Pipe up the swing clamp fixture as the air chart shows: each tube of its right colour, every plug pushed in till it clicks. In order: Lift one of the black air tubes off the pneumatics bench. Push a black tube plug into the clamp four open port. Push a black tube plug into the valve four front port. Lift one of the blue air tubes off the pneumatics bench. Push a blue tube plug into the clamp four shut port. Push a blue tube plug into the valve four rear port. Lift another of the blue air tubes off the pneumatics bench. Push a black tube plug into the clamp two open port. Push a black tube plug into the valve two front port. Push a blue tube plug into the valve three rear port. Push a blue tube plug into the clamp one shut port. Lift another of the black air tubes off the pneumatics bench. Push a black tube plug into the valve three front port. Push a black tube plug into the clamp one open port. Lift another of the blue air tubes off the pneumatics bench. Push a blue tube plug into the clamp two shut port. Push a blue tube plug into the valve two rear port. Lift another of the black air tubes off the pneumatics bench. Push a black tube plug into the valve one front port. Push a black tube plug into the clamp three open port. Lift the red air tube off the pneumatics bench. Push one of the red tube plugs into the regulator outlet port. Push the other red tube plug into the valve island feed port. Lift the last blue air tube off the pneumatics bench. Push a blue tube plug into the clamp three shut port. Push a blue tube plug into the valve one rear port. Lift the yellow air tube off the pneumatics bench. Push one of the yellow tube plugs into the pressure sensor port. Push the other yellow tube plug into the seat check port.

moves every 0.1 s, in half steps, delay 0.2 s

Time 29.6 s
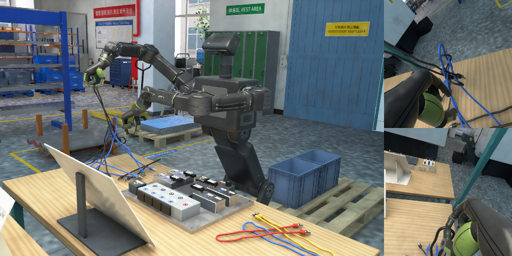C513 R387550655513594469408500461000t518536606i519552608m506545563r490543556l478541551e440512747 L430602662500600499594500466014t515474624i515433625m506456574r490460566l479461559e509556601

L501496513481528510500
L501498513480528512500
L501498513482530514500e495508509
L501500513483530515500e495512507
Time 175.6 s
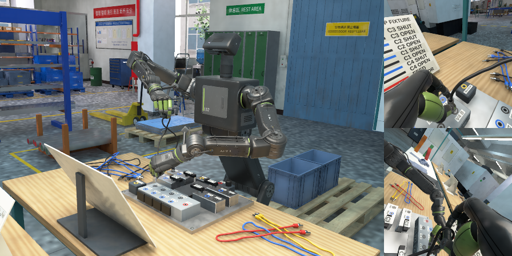C513 R475574606516591461535458416000t518536606i519552608m506545563r490543556l478541551e428522711 L467623581478582553596510525000t515463624i518440625m507455563r490457556l478458551e577588569

Lt505477491i501524489
hold
Lt507477491
hold
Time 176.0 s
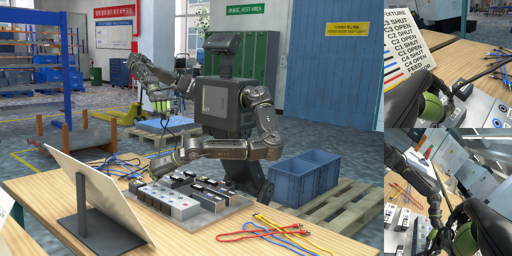C513 R474574604516591461535458416000t518536606i519552608m506545563r490543556l478541551e428523710 L467626582479582553596509526000t513463624i517440625m507455563r490457556l478458551e577589569

hold
hold
L499498502
hold
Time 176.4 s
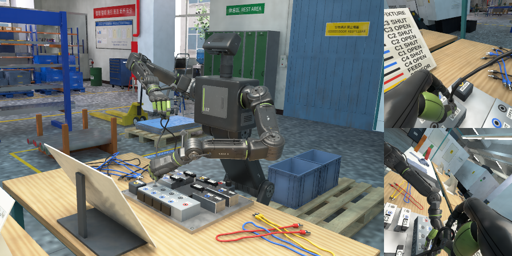C513 R474574604516591461535458416000t518536606i519552608m506545563r490543556l478541551e428523710 L467626582479582553596509526001t517464624i516441625m507455563r490457556l478458551e577589569

hold
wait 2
Lt502476490
hold
hold
